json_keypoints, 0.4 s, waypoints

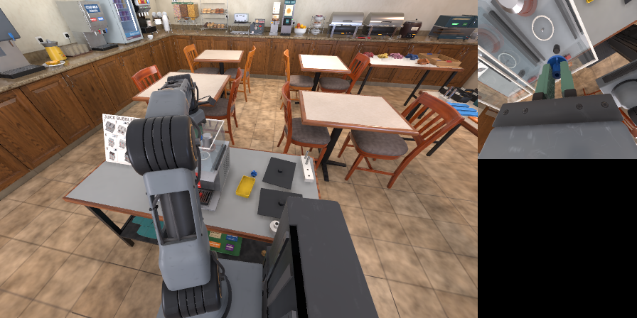R 189 -475 1130, -6 -9 -99, -87 49 1, 14. Base. Head -83 43. Camera -50 83 1529, 9 -73 -68, -99 -12 0
{"arm": {"points": [195.6, -464.1, 1249.7, 203.2, -483.6, 1130.3, 173.8, -466.9, 1130.5]}, "base": [0.0, 0.0, 0.000], "head": [-1.451, 0.750]}

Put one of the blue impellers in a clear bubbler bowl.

{"arm": {"points": [202.2, -511.5, 1152.4, 208.9, -526.1, 1033.1, 189.2, -520.7, 1033.0]}, "base": [-0.2, 0.0, 0.000]}
